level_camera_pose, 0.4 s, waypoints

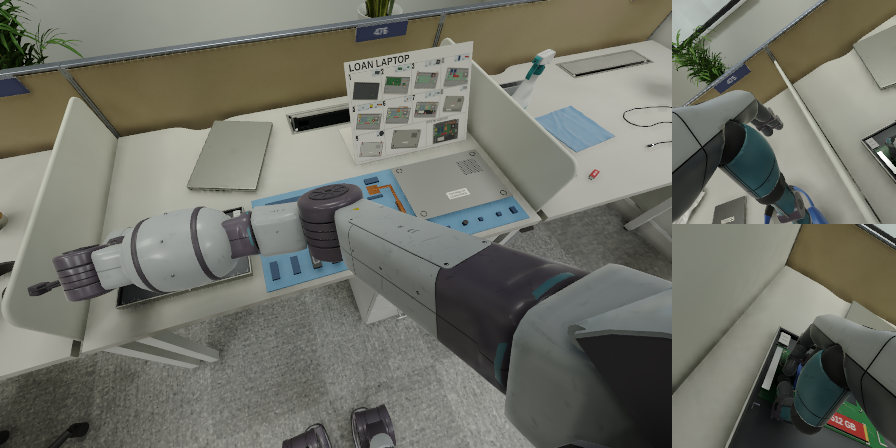R -516 670 299, -13 99 2, -25 -5 97, 3, tips 25 42 133, 27 75 135, 9 56 79. L -706 411 271, 0 100 0, 29 0 -96, 119, tips 21 13 152, 30 -130 154, 6 -130 154. Base. Head -17 58. Camera 1433, 0 85 53, 100 0 0
R371667325487599502475495597003t500500500i500500500m500500500 L323603318500600500529500404119t500500500i500500500m500500500 B500500500 E500500

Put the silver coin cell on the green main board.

R371667325487599502475495597000t501503499i500497499m500499500
